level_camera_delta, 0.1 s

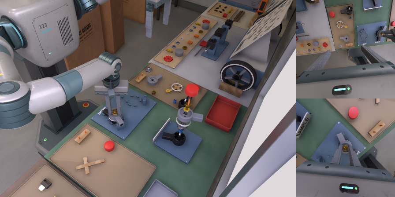R -118 760 618, 0 100 0, -100 0 0, 28. L 63 508 890, 0 100 0, -55 0 -83, 128. Base. Camera 1642, 3 74 67, 100 -4 0

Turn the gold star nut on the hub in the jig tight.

R500500501500423500500 L500500500 B500500500
